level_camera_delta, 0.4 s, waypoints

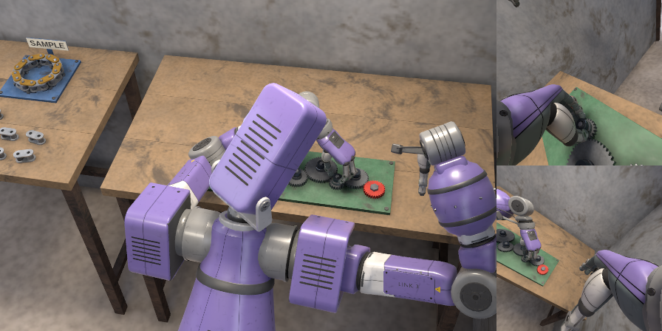R 325 1083 943, 0 100 0, 28 0 96, 96, tips 15 -12 123, 21 106 124, 4 106 125, -13 107 122. L 160 1336 1158, 0 100 0, -84 0 55, 19, tips 15 -29 124, 24 -64 126, 6 -64 126, -10 -40 66. Base. Camera 1390, -5 74 67, 100 6 0

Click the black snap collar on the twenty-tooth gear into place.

R500500500 L500498500500500500483t502484495i499508497m500509496r500500496 B500500500
